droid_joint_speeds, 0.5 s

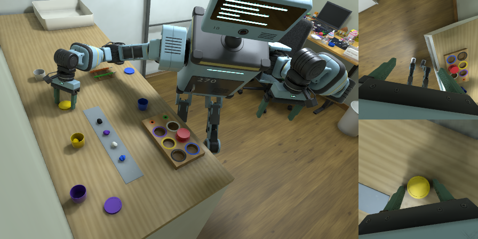R joints -17 49 73 104 69 -93 -5, 239 -701 16, 27 -11 -96, -37 -93 0, 72. L joints 138 25 -70 91 -74 116 -107, 486 112 282, 0 0 -100, 0 -100 0, 110. Torso joints 323. Base. Camera 1061 -338 791, -70 14 -70, 4 99 16

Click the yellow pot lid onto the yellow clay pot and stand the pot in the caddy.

[0.00, 0.00, 0.00, 0.00, 0.00, 0.00, 0.00, 0.60, 0.00, 0.00, 0.00, 0.00, 0.00, 0.00, 0.00, 0.00, 0.000, 0.000, 0.000, 0.000]
